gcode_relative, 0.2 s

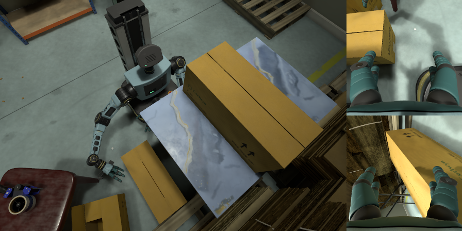R 471 -558 285, 82 40 -42, -44 -3 -90, 112, tips 19 -66 131, 19 66 131, -19 66 131, -19 -66 131. L 253 -226 309, 3 -67 -74, -99 6 -10, 112, tips 19 66 131, 19 -66 131, -19 -66 131, -19 66 131. Camera 721 -338 1573, -28 25 -93, 60 80 3

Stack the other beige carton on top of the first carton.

T1 G91 G1 X6.7 Y-3.9 Z-21.7 A0.0 B-1.1 C-0.2 S111.7
T2 G91 G1 X31.9 Y-1.9 Z-26.6 A-0.9 B-7.0 C-0.2 S111.5
